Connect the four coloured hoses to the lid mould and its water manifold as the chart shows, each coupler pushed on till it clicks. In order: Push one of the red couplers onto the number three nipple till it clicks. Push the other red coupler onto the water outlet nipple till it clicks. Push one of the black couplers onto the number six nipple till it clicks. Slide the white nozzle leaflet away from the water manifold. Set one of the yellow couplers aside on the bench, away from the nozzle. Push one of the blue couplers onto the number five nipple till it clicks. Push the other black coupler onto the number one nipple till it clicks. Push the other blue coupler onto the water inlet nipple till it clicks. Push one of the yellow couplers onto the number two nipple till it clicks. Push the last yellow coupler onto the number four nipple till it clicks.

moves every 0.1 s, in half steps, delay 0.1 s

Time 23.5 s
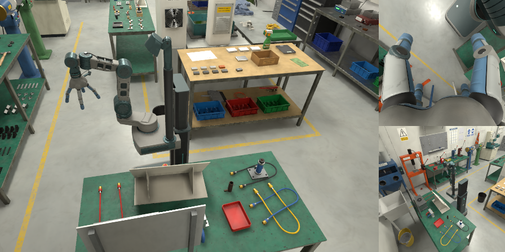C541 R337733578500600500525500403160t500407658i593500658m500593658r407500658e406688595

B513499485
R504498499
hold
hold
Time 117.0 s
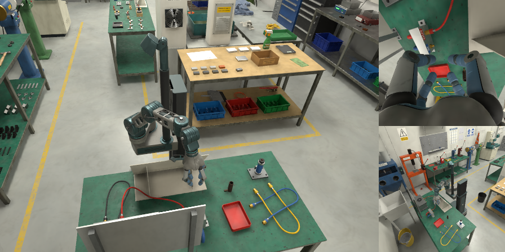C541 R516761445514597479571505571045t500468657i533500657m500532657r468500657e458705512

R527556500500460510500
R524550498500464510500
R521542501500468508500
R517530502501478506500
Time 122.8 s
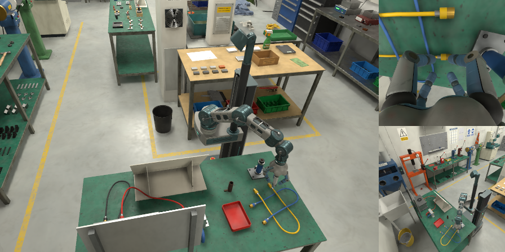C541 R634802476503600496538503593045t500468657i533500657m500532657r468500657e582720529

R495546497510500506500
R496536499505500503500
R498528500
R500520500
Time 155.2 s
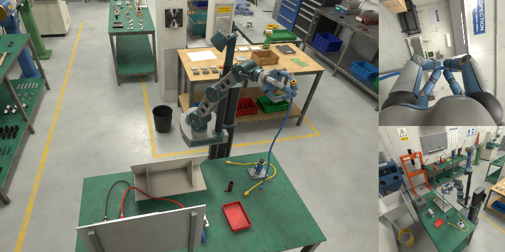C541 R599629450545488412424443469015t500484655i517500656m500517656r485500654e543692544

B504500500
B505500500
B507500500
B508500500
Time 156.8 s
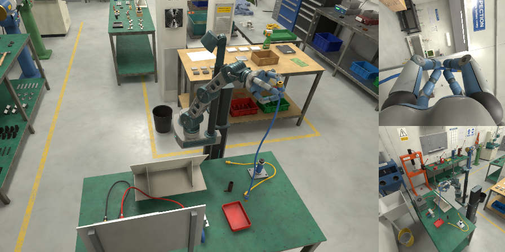C541 R585629447545488412424443469015t500484655i517500656m500517656r485500654e530692541

B501500500
hold
B502500500
B504500500
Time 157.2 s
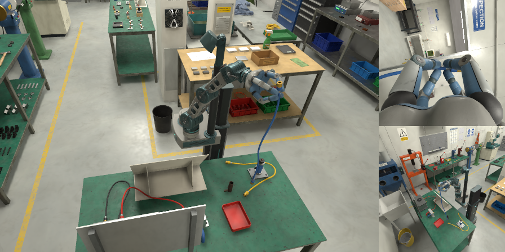C541 R585629447545488412424443469015t500484655i517500656m500517656r485500654e530692541

B505500500
B506500500
B507500500
B509500500
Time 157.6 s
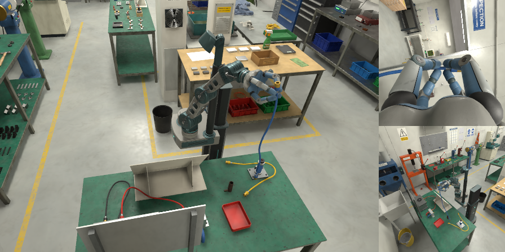C541 R583629447545488412424443469015t500484655i517500656m500517656r485500654e528692540

B510500500
B510500500
B510500500
B510500500
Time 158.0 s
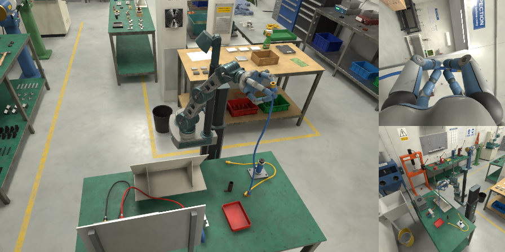C541 R578629446545488412424443469015t500484655i517500656m500517656r485500654e524692540

B509500500
B509500500
B509500500
B508500500
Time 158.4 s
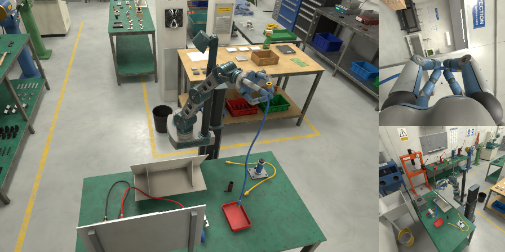C541 R575629445545488412424443469015t500484655i517500656m500517656r485500654e519692539

B506500500
B505500500
B504500500
hold
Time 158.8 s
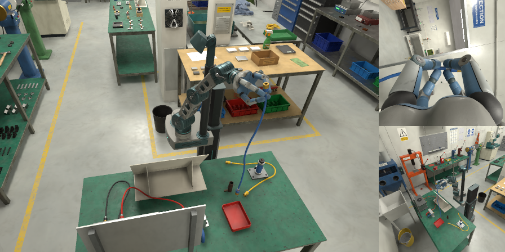C541 R572629444545488412424443469015t500484655i517500656m500517656r485500654e517692538

B503500500
B513500500
B529500500
B542500499
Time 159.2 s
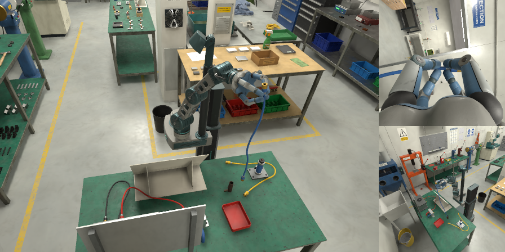C541 R569629444545488412424442469015t500484655i517500656m500517656r485500654e514692538

B551500499
B554500500
B551500500
B543500500
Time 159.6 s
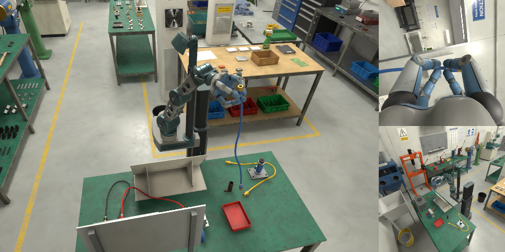C541 R545629439545488411424443469015t500484655i517500656m500517656r485500654e493692533

B531500500
B516500500
hold
hold
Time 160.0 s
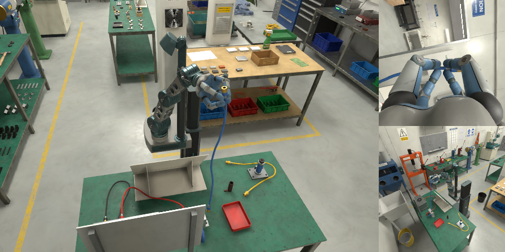C541 R534629436545488412424443469015t500484655i517500656m500517656r485500654e479692530

hold
hold
hold
R502500501
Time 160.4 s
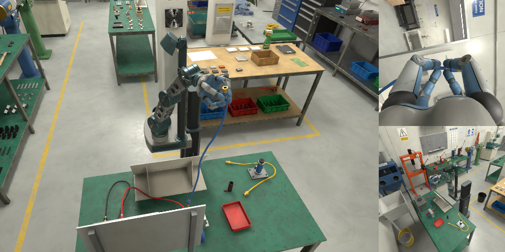C541 R535629436545488411424443469015t500484655i517500656m500517656r485500654e479692530

hold
hold
hold
hold
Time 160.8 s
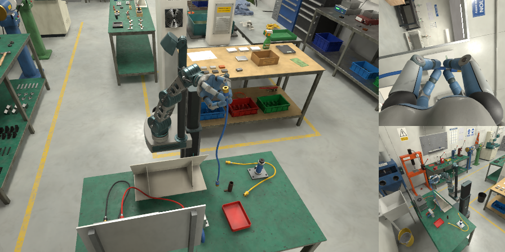C541 R535629436545488411424443469015t500484655i517500656m500517656r485500654e480692530

hold
hold
hold
hold
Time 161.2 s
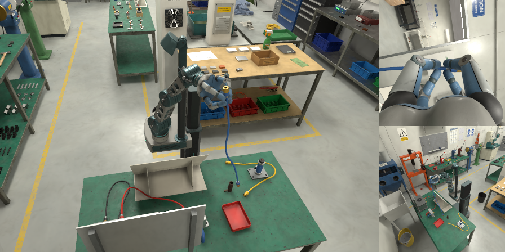C541 R535629436545488411424443469015t500484655i517500656m500517656r485500654e480692530

hold
hold
hold
hold
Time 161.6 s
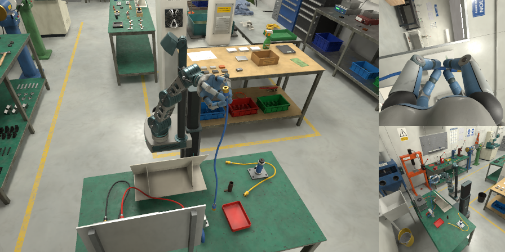C541 R535629436545488411424443469015t500484655i517500656m500517656r485500655e480692530

hold
hold
hold
hold
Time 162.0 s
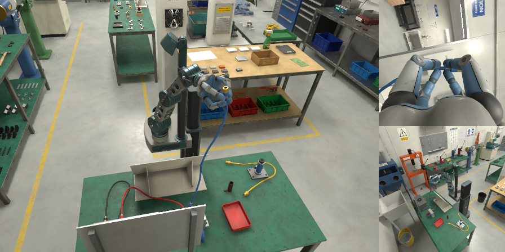C541 R535629436545488411424443469015t500484655i517500656m500517656r485500655e480692530

hold
hold
hold
hold
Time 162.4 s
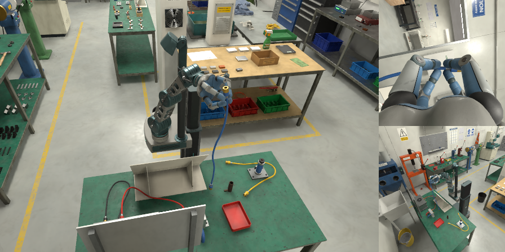C541 R535629436545488411424443469015t500484655i517500656m500517656r485500655e480692530

hold
hold
hold
hold
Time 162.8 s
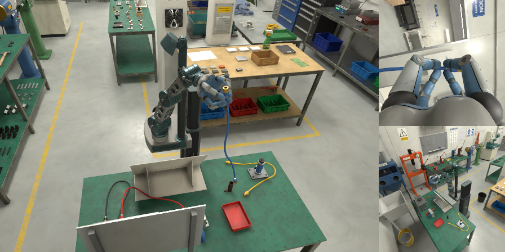C541 R535629436545488411424443469015t500484655i517500656m500517656r485500655e480692530

hold
hold
hold
hold
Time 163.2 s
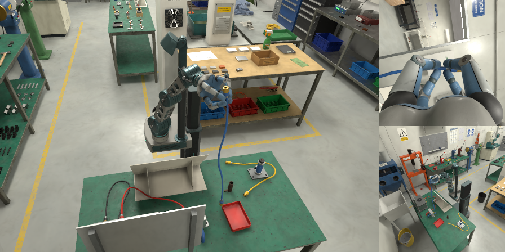C541 R535629436545488411424443469015t500484655i517500656m500517656r485500655e480692530

hold
hold
hold
hold
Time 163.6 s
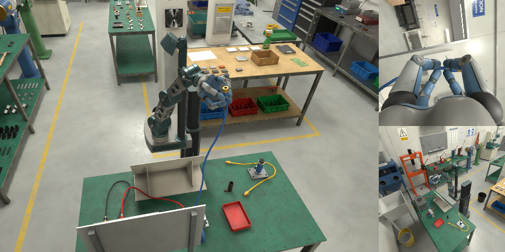C541 R535629436545488411424443469015t500484655i517500656m500517656r485500655e480692530

hold
hold
hold
hold
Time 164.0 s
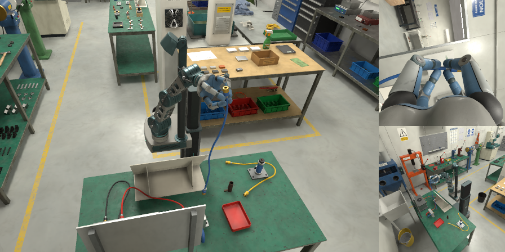C541 R535629436545488411424443469015t500484655i517500656m500517656r485500655e480692530

hold
hold
hold
hold
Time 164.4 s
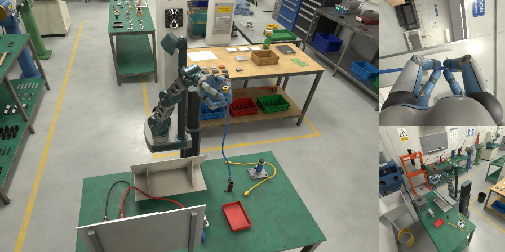C541 R535629436545488411424443469015t500484655i517500656m500517656r485500655e480692530

hold
hold
hold
hold
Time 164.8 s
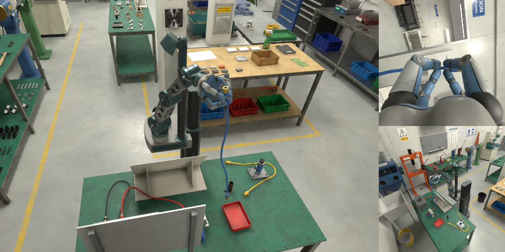C541 R535629436545488411424443469015t500484655i517500656m500517656r485500655e480692530

hold
hold
hold
hold
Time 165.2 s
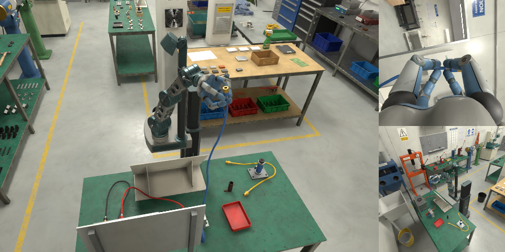C541 R535629436545488411424443469015t500484655i517500656m500517656r485500655e480692530

hold
hold
hold
hold
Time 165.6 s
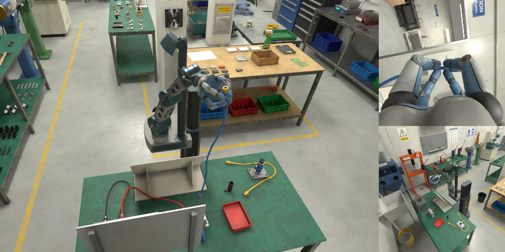C541 R535629436545488411424443469015t500484655i517500656m500517656r485500655e480692530

hold
hold
hold
hold
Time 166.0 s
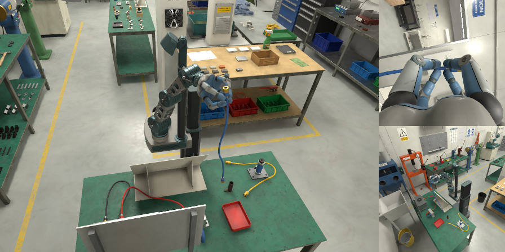C541 R535629436545488411424443469015t500484655i517500656m500517656r485500655e480692530

hold
hold
hold
hold
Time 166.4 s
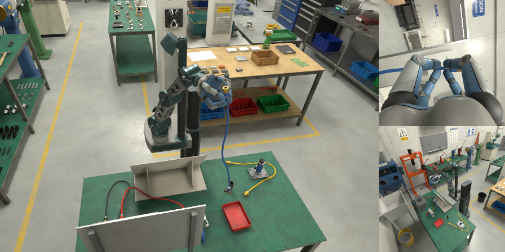C541 R535629436545488411424443469015t500484655i517500656m500517656r485500655e480692530

hold
hold
hold
hold
